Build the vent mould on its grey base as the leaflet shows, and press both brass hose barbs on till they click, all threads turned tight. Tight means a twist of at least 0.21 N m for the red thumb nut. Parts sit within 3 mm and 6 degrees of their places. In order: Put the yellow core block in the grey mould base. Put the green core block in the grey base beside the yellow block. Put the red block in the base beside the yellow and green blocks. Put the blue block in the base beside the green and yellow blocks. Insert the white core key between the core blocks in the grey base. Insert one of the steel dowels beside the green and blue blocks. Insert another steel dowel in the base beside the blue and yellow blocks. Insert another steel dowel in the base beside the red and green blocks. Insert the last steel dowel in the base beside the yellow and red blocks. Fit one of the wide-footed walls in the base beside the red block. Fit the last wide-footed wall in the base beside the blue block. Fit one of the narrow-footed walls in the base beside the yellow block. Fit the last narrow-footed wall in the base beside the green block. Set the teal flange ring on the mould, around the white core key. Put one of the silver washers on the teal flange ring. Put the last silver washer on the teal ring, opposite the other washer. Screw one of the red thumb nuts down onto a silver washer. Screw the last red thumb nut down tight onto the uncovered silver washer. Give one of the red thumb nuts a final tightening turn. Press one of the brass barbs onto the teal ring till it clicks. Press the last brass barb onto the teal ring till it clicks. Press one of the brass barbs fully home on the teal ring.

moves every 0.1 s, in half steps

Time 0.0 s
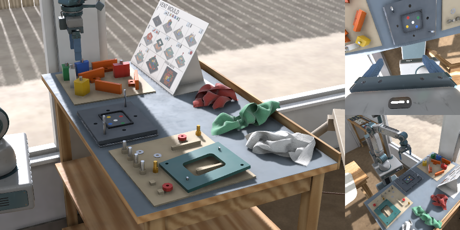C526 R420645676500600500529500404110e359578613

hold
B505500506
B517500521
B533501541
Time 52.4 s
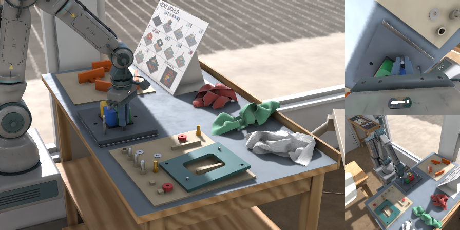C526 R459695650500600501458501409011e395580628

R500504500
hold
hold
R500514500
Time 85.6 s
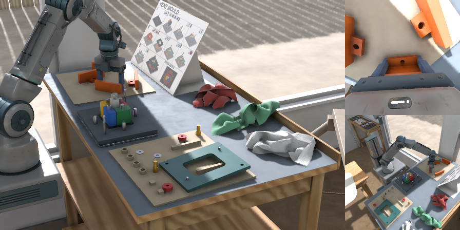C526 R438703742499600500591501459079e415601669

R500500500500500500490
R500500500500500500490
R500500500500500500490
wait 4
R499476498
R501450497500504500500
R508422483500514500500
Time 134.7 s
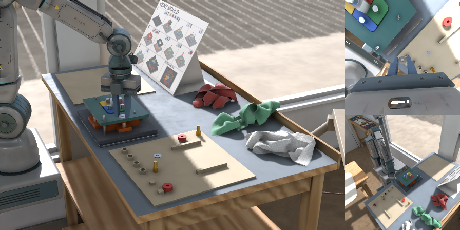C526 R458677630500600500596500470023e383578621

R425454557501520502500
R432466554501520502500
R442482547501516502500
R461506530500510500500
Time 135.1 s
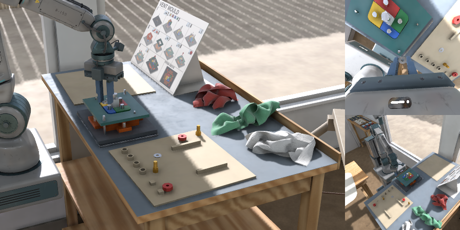C526 R445671641500600499591500459023e368578621

R480522513500506500500
R495520504501504502500
hold
R500500500
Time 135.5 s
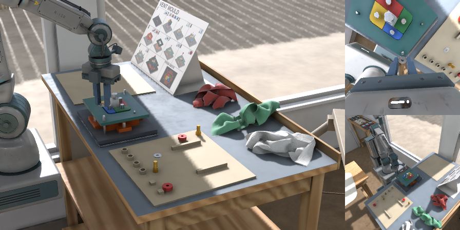C526 R444674642499600500590501457023e367578621

hold
hold
R501516502
R501534502
R501544502
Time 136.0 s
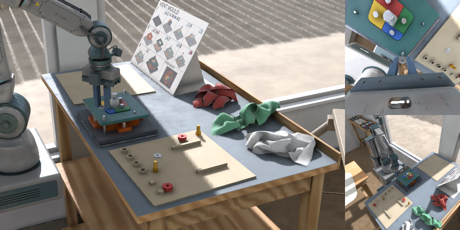C526 R444677642499600500590501457023e369578621

R501542502
R501532502
R501522502
R500510500
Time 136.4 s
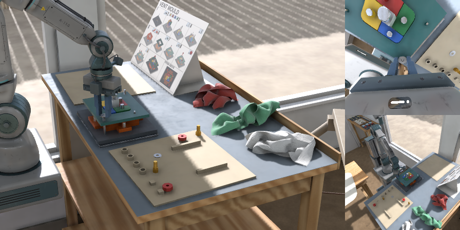C526 R444684642499600500590501457023e373578622

R500504500
hold
hold
R500512500
R500522500
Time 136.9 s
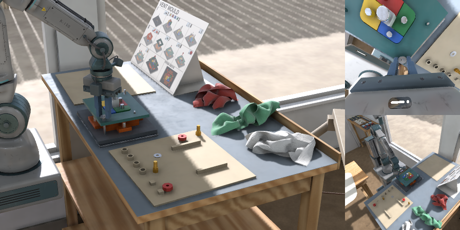C526 R444685642499600500590501457023e374578622

hold
R499506498
hold
hold
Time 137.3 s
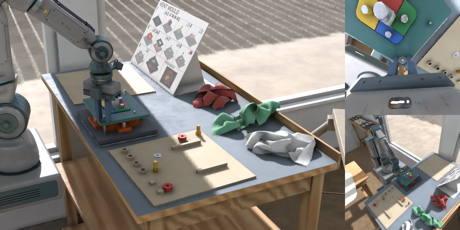C526 R444688642499600500590501457023e375578622

hold
R500500500500500500510
R500500500500500500508
hold
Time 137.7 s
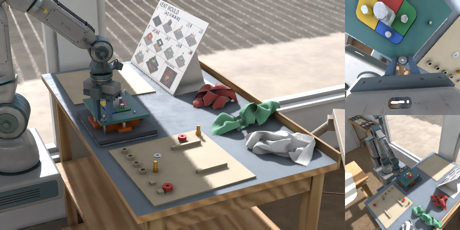C526 R444688642499600500590501457031e375578622

hold
R500488500
R502464499500502500500
R516442491499506498500
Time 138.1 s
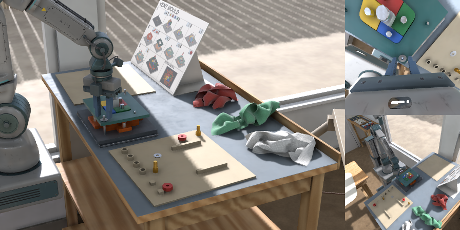C526 R444683642499600500590500456031e374578622

R538432477500512500500
R563454459500516500503
R582494444500520500500
R594528435498520501500
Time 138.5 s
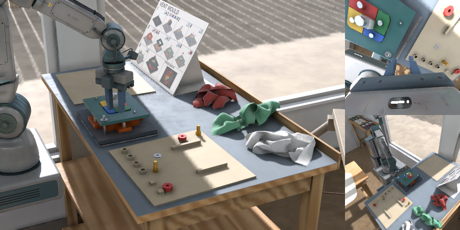C526 R457677633500600500584500446034e377578622

R597542433500520500500
R598544435500518500500
R595544434499520498500
R591546438499518498500
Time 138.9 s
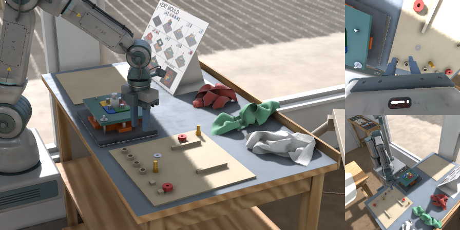C526 R477686620499600500576501435034e399580621

R581550445499518498500
R561550460499514498500
R534548478499510498500
R512536493
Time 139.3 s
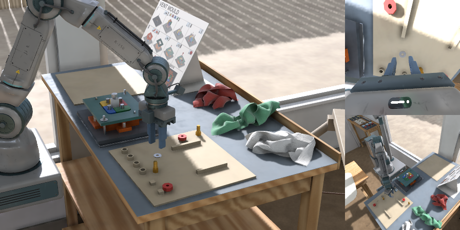C526 R487696613499600500570500429034e415586619

hold
R500504500
hold
R500500500
R500502500
R501518502
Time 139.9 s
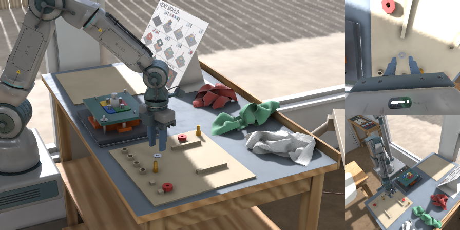C526 R487697613500600500570500429034e416586619

R501534502
R501540502
R501530502502502499500
R498516501
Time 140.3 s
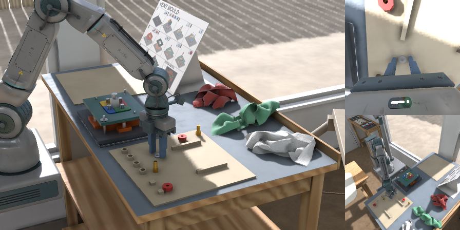C526 R487703613500600500570500429034e420588619

R500506500500500500500
hold
R500502500500500500466
R500502500500500500500
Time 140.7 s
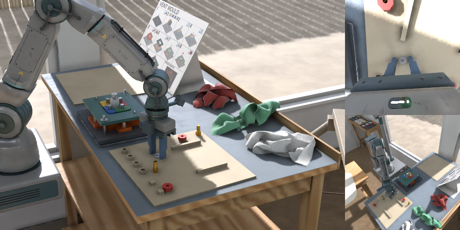C526 R487704613500600500570500429032e420588619

hold
hold
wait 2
R500478500
R496454506
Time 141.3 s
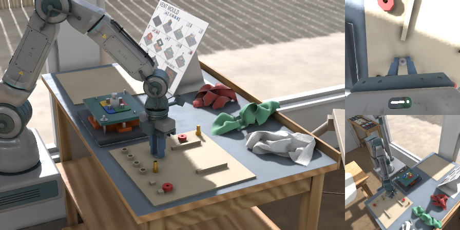C526 R487703613500600500570500429021e419588619

R489432529
R479428557
R469440584
R461454600
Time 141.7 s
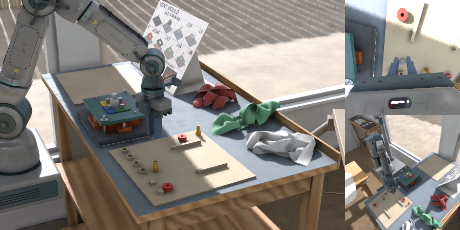C526 R484690623500600500570500429021e409583622

R458466608
R458466608
R457466606
R459466606
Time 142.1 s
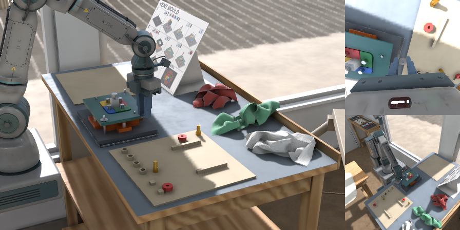C526 R475683645500600500570500429021e401581626

R460466607
R460466607
R460466607
R460466607
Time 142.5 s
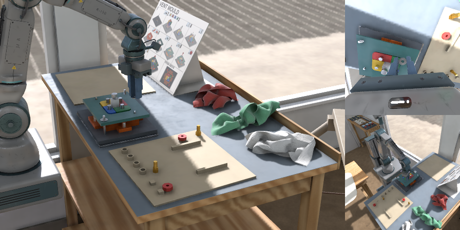C526 R467676666500600500570500429021e396580629

R458466608
R459470606
R462482598
R468498586
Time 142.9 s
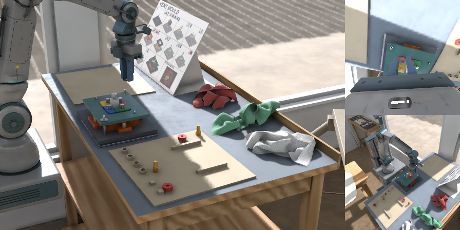C526 R459670687500600500570500429021e397581633

R479518557
R490528526
R498524505
R500510500
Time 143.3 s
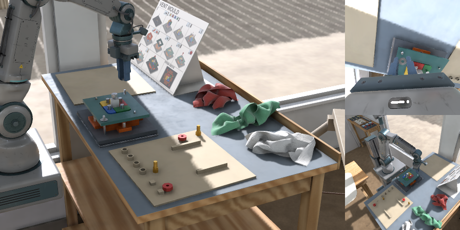C526 R456674695500600500570500429021e399582636

hold
hold
hold
R501516502
R502534504499500503500
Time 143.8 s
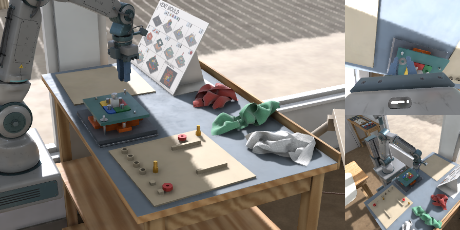C526 R456675695500600500570500429021e400582637

R502544504
R503542503
R501532502
R501522502
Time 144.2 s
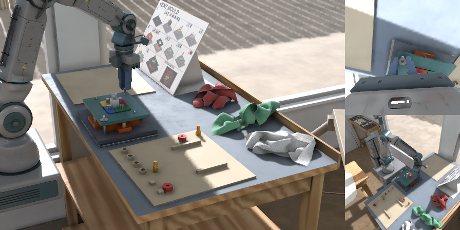C526 R457683695498600499570501429021e404583639

R500510500
hold
hold
R499500498
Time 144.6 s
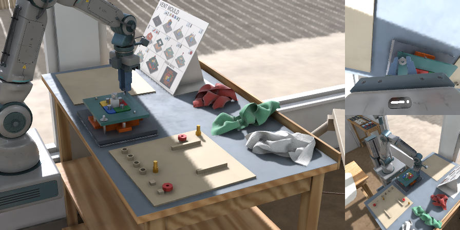C526 R457684695499600500570501429021e404584639

R499496498
R499500498
R500506500
R500508500
